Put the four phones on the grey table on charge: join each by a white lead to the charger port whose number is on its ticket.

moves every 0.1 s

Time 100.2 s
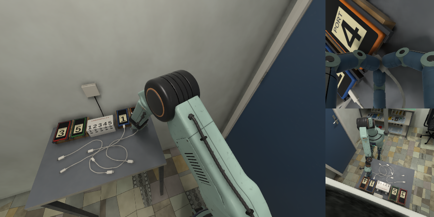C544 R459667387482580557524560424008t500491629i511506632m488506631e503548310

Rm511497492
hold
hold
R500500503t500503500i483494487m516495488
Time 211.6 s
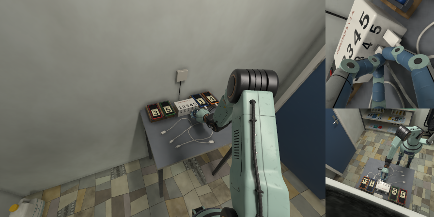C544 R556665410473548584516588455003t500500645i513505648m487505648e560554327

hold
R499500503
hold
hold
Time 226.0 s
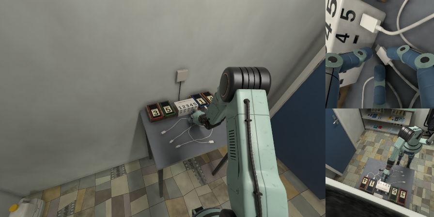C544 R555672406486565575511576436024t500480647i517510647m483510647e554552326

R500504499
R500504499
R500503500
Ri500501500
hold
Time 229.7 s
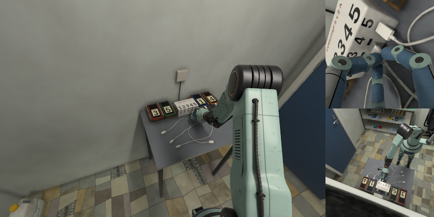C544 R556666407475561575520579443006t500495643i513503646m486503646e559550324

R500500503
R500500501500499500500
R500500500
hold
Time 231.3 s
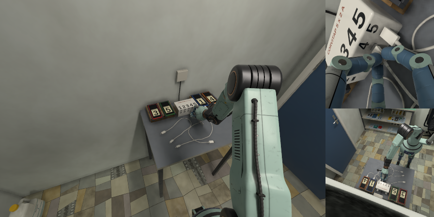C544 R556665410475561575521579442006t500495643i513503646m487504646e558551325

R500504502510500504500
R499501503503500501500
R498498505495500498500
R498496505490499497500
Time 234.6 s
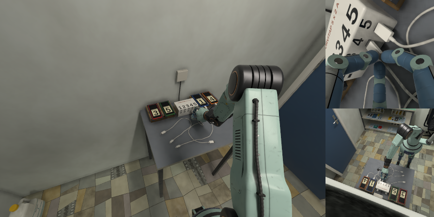C544 R557666408474564573521577440004t500490644i508505643m491505644e559550324

R500500501496500498500t500498502i503501502m498502502
R499499502496499498500t500501500i499499500m502500499
R499499503497500499500t500504499i496498498m505497498
R499499504497500499500t500505498i494497497m506496497
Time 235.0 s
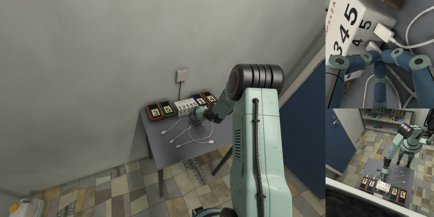C544 R557666408476568569522573436004t500490645i509505645m491505644e558549324

R499499504t500502499i496498498m503498498
R498499504t500502499
R498499505m504497498
R498499506i496496498
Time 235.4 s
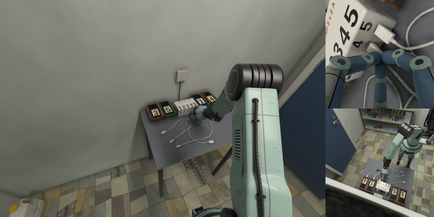C544 R556666409476570568523572434004t500493644i509507645m491507645e557549324

R497499506
R497499506
R497499507
R497499507
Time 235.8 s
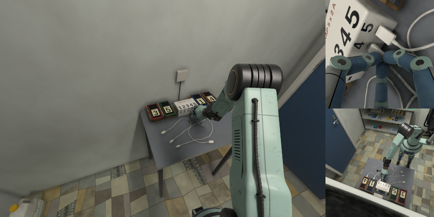C544 R556666410476570567523571434006t500493644i509509646m491509646e557549324

R497499507
R497499508
hold
R497500507
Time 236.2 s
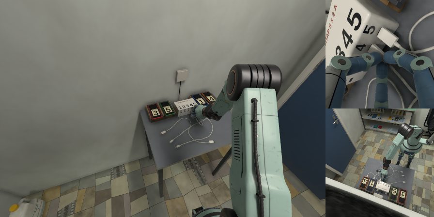C544 R556666411476570567523571434006t500493644i509510646m491510646e557549324

hold
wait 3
R497499507
hold
R496500507
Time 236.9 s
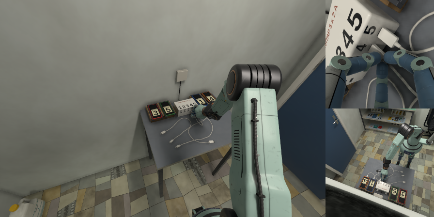C544 R556666411476570567523571434007t500493644i509510646m491510646e557549324

hold
R497500507
hold
hold
hold
R497500508
R496500508
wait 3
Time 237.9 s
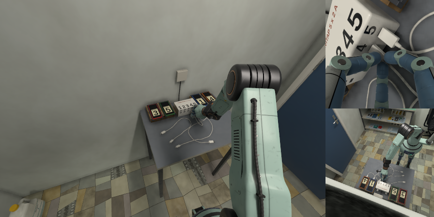C544 R556666411476570567523571434007t500493644i510511646m491511646e557550325

R498500505
R499500502i495493497m505493497
R500500499t500498501i497495498m503495498
R500499497t500493502i502497500m498498500
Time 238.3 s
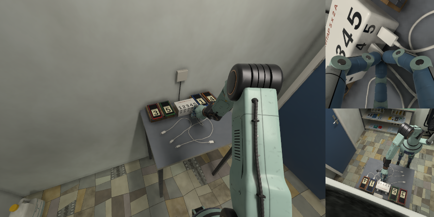C544 R556666410476570568523572434005t500493644i510508645m491507645e557549324

R501498496t500490503i505501501m494501501
R502497495t500491502i506502501
R502495495
R501495496
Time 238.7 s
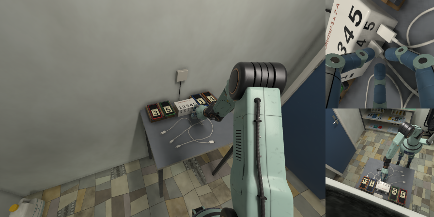C544 R557664408476569568523572435018t500483647i515509646m485509647e558547322

hold
R500499500
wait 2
R499504501
R499507503t500505500i496498500m504497500
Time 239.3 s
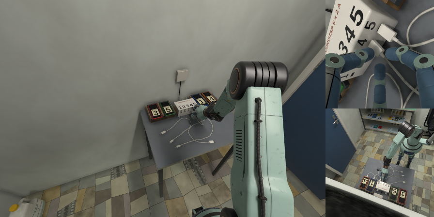C544 R557664408476569568523572435019t500482647i515509646m485509647e558547322

R499506503
R499503502i496497500
Rt500502499i497498499m503498498
R500500501t500506497i493496496m507496496
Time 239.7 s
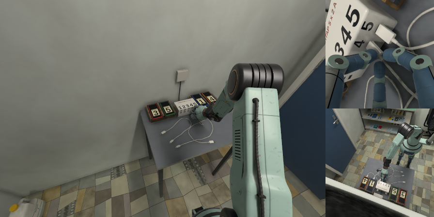C544 R556666409476569568523572435010t500487646i511507646m489506646e558549323

R499500503t500500501i499500500m501500500
R499500504t500499501i501500501m499501501
R498500504
R498500504m498501501
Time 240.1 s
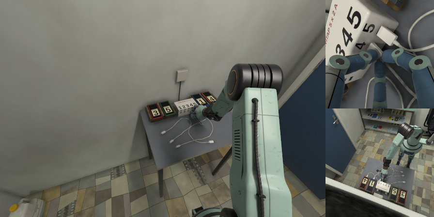C544 R556666410476569568523572434007t500488647i510507646m491506646e557549324

R498500505
R498500505m498500501
R498500505i502498501m498499501
R497500506m497498501
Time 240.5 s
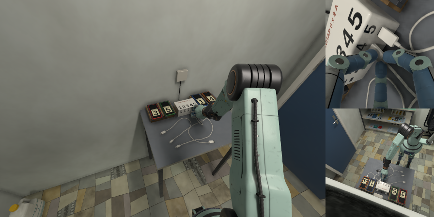C544 R556666411476570568523572434009t500488647i510509646m490508646e557549324

Ri503496501
R497501506m497496501
Ri503495501
Ri503494501m497495502
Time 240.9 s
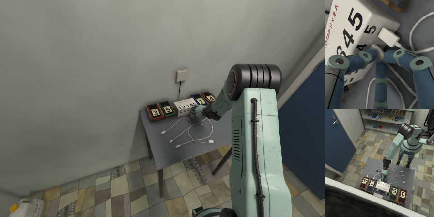C544 R556666411476570567523572434010t500488647i510509647m490509647e557549324

Ri503493501
Rm497494501
Ri503492501
R497500507i503492500m496493500
R497499507i503492500
Ri503491500m496493500
R497499507
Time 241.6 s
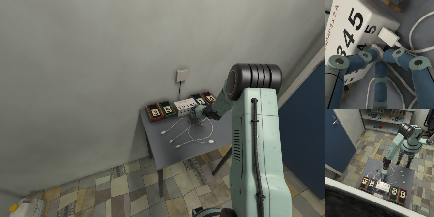C544 R556665411476570567523571434010t500488647i510508647m489508647e557549324

Rm496492500
R497500508i504490499
Rm497492500
hold
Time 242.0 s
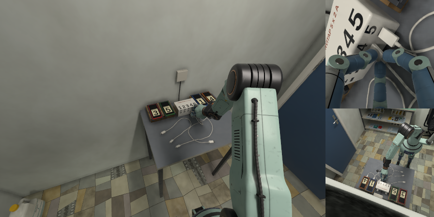C544 R556665411476570567523571434010t500488647i510507647m489507647e557549324

hold
Ri504490500m497492500
R497501506t500495500i509493500m492495500
R499501502i510494500m491496500
R500500499
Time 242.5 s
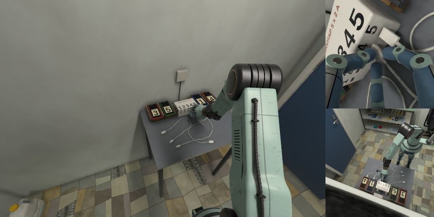C544 R556665411476570568523572434017t500484647i516504647m483502647e557549324

R502499494i507497499m500505500
R503497494i506498500m503506500
R504494496i501504500m504505500
R507493499i496506501
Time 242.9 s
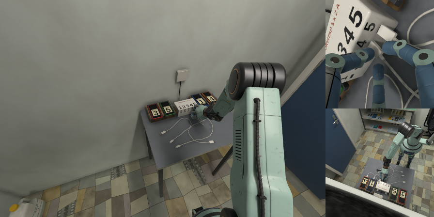C544 R557664408476569568523572435022t500483647i522501646m484508647e558547322

R511493502i494507501
R514496505
R514500507i497503500
R511505506
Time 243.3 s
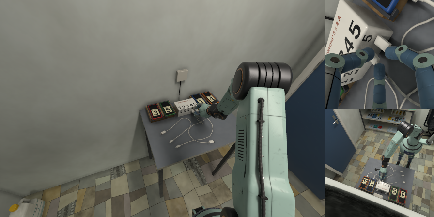C544 R562662410476569568523572435019t500483647i516508647m485508647e561548322

R507509504
R503508502t500502499i497499499m503499499
R501505501t500505498i493496497m507497497
R499502501t500501499i498499499m502499499
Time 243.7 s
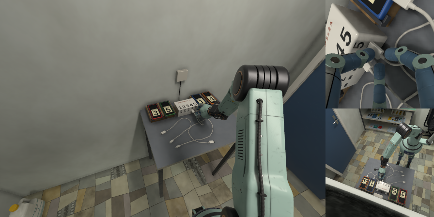C544 R564665411476569568523572435015t500485646i513508646m487507646e562550324

R499501502t500503499i496497498m505498498
R499500502t500502502i500500502m500500502
R498500503t500501500i499499500m501499500
R497500504t500503499i495497498m505497498
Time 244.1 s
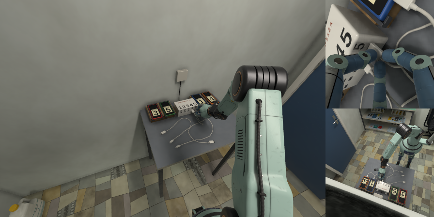C544 R564666412476569568523572435009t500487646i511507646m490506646e562551324

R497500504t500501500i499499500m501499500
R497499504t500504499i495496498m504497498
R497499505t500504499i494496497m505496497
R497500506m505495497
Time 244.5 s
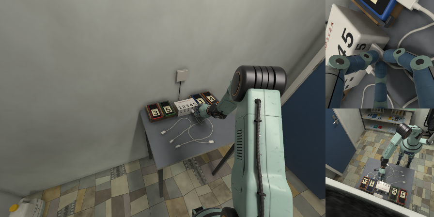C544 R563665413476570568523572434007t500491645i511508646m491507645e561551324

R497500506t500497501i500498500m498499501
R497500507t500496502i500497501
Rm498498502
Rm499496501
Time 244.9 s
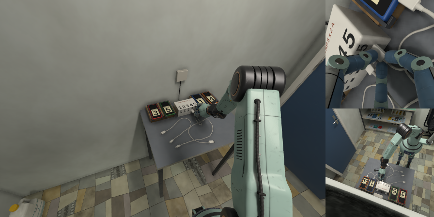C544 R563665413476570567523572434012t500488646i510511647m489510647e561551325

Ri500494500m499495500
Ri500493500m499494500
Ri500492499m499493499
Rm499492499
Ri501491499m500492499
